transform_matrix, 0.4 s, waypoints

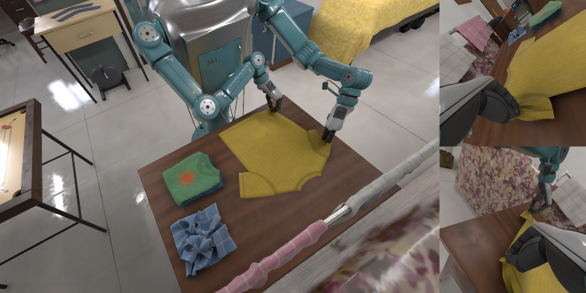R 352 131 753, -1 0 -100, 98 20 -1, 0, tips 13 44 122, 17 57 124, 4 56 123. L 610 180 767, 0 1 -100, -50 87 0, 0, tips 14 -43 123, 19 -56 125, 4 -54 124. Base. Camera 859 -356 1430, -55 21 -81, 51 85 -12
right matrix: -0.197 0.980 -0.005 0.352 0.980 0.197 -0.001 0.131 0.000 -0.005 -1.000 0.753; gripper: 0.000; thumb: 0.013 0.044 0.122; index: 0.017 0.057 0.124; middle: 0.004 0.056 0.123
left matrix: -0.867 -0.498 0.001 0.610 -0.498 0.867 0.006 0.180 -0.004 0.004 -1.000 0.767; gripper: 0.000; thumb: 0.014 -0.043 0.123; index: 0.019 -0.056 0.125; middle: 0.004 -0.054 0.124
base: 0.000 0.000 0.000

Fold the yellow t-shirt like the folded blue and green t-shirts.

right matrix: -0.198 0.980 -0.005 0.352 0.980 0.198 -0.001 0.119 0.000 -0.005 -1.000 0.768; thumb: 0.019 0.070 0.108; index: 0.020 0.036 0.115; middle: 0.004 0.048 0.120
left matrix: -0.868 -0.497 0.001 0.611 -0.497 0.868 0.005 0.155 -0.003 0.004 -1.000 0.794; thumb: 0.020 -0.073 0.107; index: 0.020 -0.035 0.115; middle: 0.005 -0.046 0.119
